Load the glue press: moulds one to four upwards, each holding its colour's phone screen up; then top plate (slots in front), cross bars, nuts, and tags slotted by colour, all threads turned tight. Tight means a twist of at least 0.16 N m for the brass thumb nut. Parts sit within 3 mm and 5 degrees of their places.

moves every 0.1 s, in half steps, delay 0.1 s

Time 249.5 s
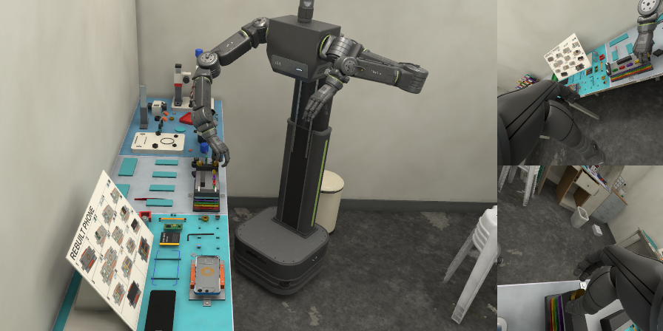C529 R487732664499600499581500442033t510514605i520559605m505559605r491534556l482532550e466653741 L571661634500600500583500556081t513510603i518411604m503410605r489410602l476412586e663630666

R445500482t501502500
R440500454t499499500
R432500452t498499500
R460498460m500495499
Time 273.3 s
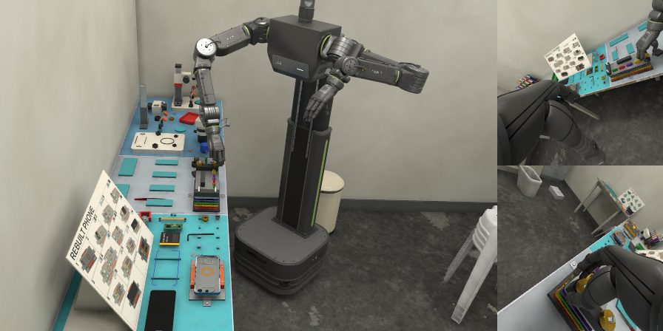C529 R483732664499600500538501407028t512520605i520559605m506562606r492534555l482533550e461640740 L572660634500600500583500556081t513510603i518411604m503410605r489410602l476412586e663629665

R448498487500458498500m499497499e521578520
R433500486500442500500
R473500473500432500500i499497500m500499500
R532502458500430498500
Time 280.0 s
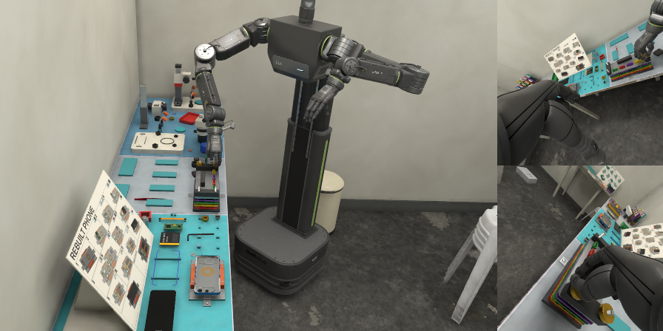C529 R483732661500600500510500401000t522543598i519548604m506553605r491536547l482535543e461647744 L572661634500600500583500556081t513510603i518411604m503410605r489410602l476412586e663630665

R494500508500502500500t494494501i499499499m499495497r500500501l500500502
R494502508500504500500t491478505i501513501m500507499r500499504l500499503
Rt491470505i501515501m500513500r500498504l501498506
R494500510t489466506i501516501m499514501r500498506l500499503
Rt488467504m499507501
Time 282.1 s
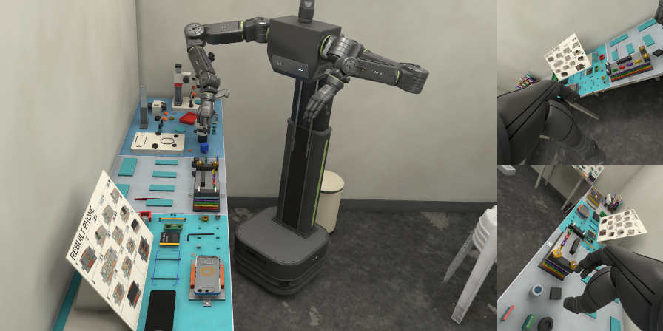C529 R469707692500600500492500400041t512513605i520566606m505566606r491534556l482533550e447632780 L572661634500600500583500556081t513510603i518411604m503410605r489410602l476412586e663630665

R442500640502522500500e522480641
R442502642500524500500e534480642
R440502643500524500500
R440502641500522500500
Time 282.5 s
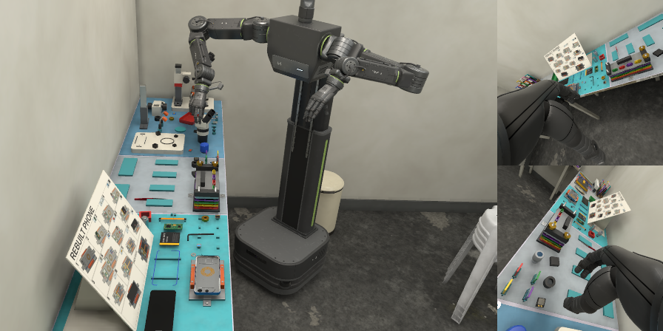C529 R459707717500600500478500402041t512513605i520566606m505566606r491534556l482533550e451629805 L572660634500600500583500556081t513510603i518411604m503410605r489410602l476412586e663630665

R441500638502522500500
R443500638502522500500
R443500638502524500500
R441500638500524500500
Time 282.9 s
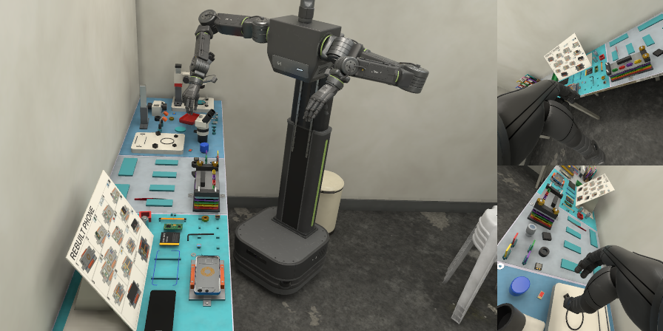C529 R448707741500600500465500406041t512513605i520566606m505566606r491534556l482533550e462625828 L572660634500600500583500556081t513510603i518411604m503410605r489410602l476412586e663630665

R441500638502522500500
R441498638500522502500e564472555
R441498638502522502500e555464543
R441500638500522502500e544466531
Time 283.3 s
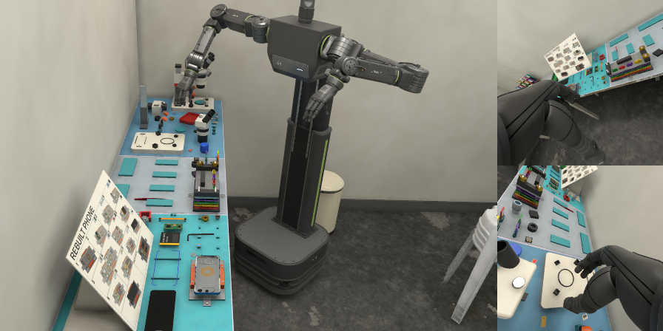C529 R438707766501600500452500412041t512513605i520566606m505566606r491534556l482533550e475620841 L572660634500600500583500556081t513510603i518411604m503410605r489410602l476412586e663629665

R439500639500522500500e543478529
R437504639500524502500e548508532
R441514636500522502500
R444532632500522500500
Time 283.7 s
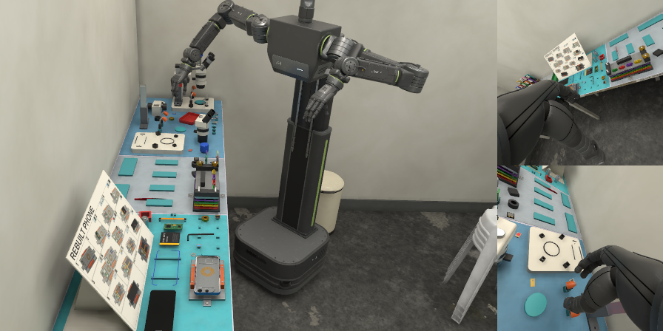C529 R427707791500600500440500420041t512513605i520566606m505566606r491534556l482533550e483617847 L572661634500600500583500556081t513510603i518411604m503410605r489410602l476412586e663629665

R450558622500520500500
R458586604502516500500
R469596579502512502500
R480578546e498578484
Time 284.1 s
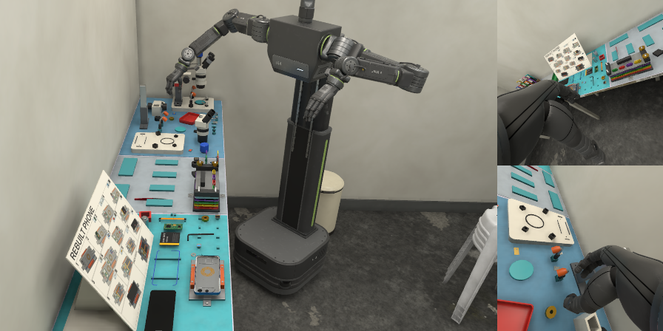C529 R418716813500600499430500428041t512513605i520566606m505566606r491534556l482533550e489629850 L572660635500600500583500556081t513510603i518411604m503410605r489410602l476412586e663629665

R486548522501500504500e538610487
R496540509500500502500e560642476
R501544506502504500500e552630468
R503546503e522582468
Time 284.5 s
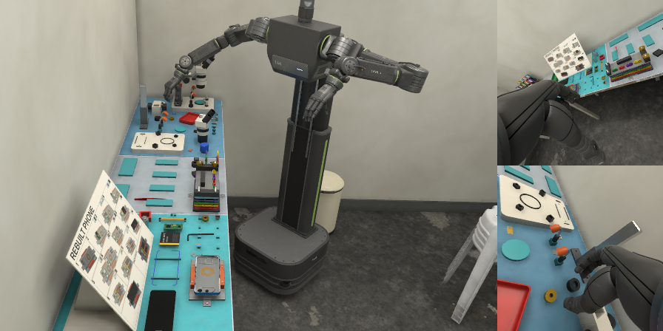C529 R414728819499600499429499430041t512513605i520566606m505566606r491534556l482533550e494648847 L571660634500600500583500556081t513510603i518411604m503410605r489410602l476412586e663629665

R499540504e501542475
R497538507e495530479
R497546505e497544470
R498554502e499556459
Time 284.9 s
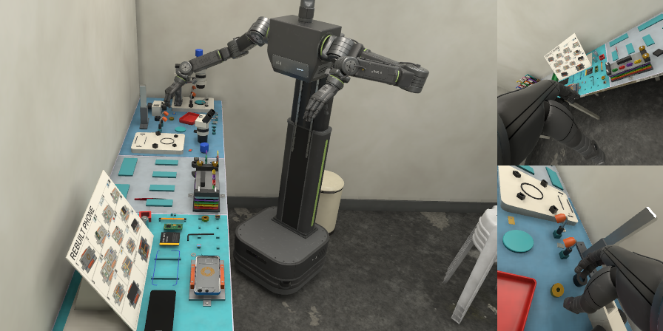C529 R415736820500600500428500431041t512513605i520566606m505566606r491534556l482533550e496660842 L572660634500600500583500556081t513510603i518411604m503410605r489410602l476412586e663629665

R500544500e498546466
R502522500
hold
hold
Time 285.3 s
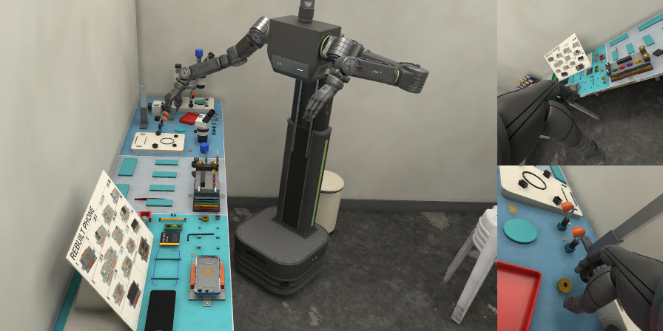C529 R414744821500600500428500431041t512513605i520566606m505566606r491534556l482533550e496668836 L572660634500600500583500556081t513510603i518411604m503410605r489410602l476412586e663630665

hold
hold
R500500500
R498506498
R494520493e490522474
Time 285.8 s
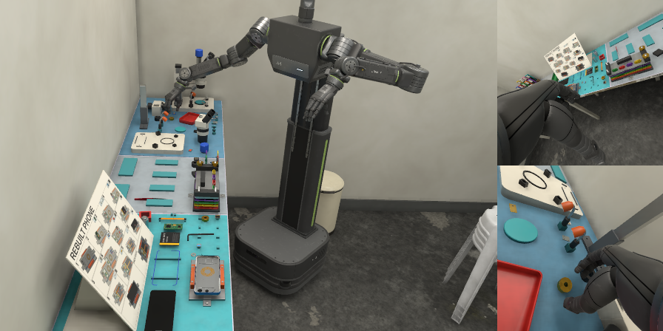C529 R414744821500600500428500431041t512513605i520566606m505566606r491534556l482533550e496668836 L572660634500600500583500556081t513510603i518411604m503410605r489410602l476412586e663630665

R492534490e487532460
R493540487e484534456
R496538493e484526465
R499532496e487520470
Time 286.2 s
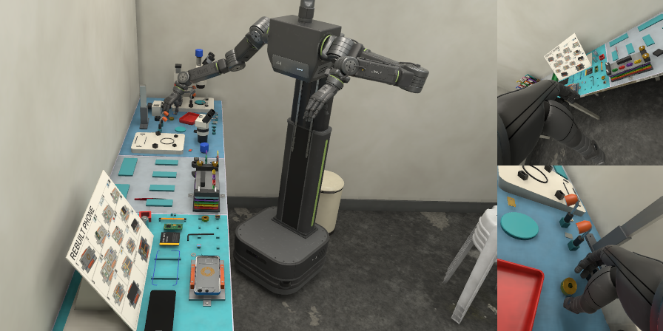C529 R413750819500600500428500431041t512513605i520566606m505566606r491534556l482533550e494672830 L572660634500600500583500556081t513510603i518411604m503410605r489410602l476412586e663629665

R500524500e489514478
R500512500500500500500
hold
R502500502
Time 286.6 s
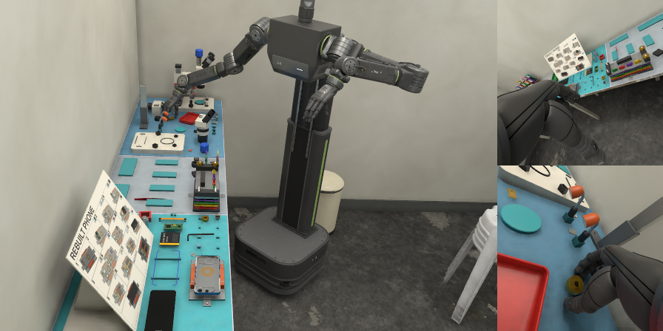C529 R413754819500600500428500431041t512513605i520566606m505566606r491534556l482533550e492675826 L572660634500600500583500556081t513510603i518411604m503410605r489410602l476412586e663629665

hold
hold
hold
R502500500
hold
R503500497
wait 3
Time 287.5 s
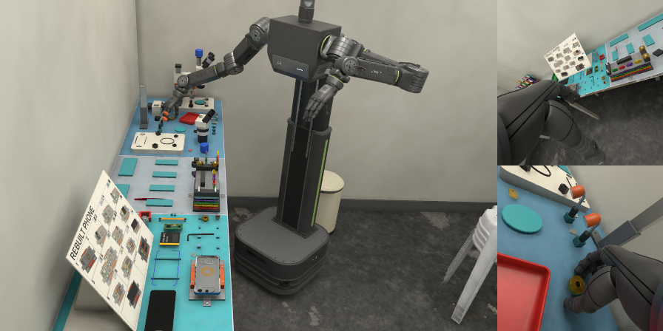C529 R413754818500600500428500431041t512513605i520566606m505566606r491534556l482533550e492675826 L572660634500600500583500556081t513510603i518411604m503410605r489410602l476412586e663629665

Rt500502500i500497500m500497500
Rt500505500i500494500m500495500
Rt500506500i500494500m500495500
Rt500505500i500493500m500494500
Rt500505500i500493500m500494500
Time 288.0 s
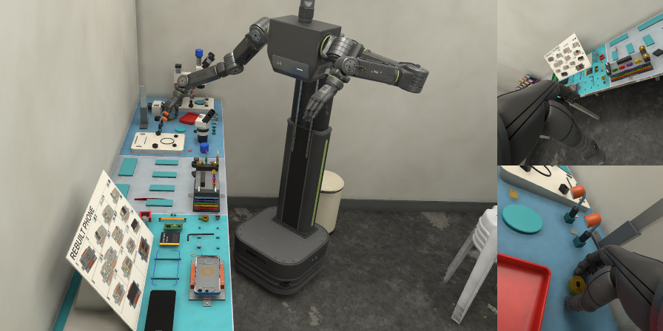C529 R413754818500600500428500431034t512515605i520562606m505562606r491534556l482533550e492675826 L572660634500600500583500556081t513510603i518411604m503410605r489410602l476412586e663629665

Rt500505500i500493500m500494500
Rt500506500i500493500m500494500
Rt500503499i500497499m500498499
Rt501510497i499496498m500497498r500500499l500500499
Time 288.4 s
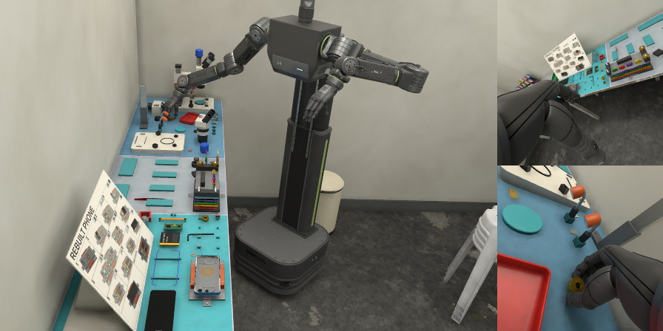C529 R413754818500600500428500431022t512520605i520554606m505556606r491534556l482533550e492675826 L572660634500600500583500556081t513510603i518411604m503410605r489410602l476412586e663629665

Rt501516495i499494497m500494497r500500497l501500498
Rt502517495i499492497m500493497
Rm500492497l501500498
R500496502t501515496r500500498l501500498
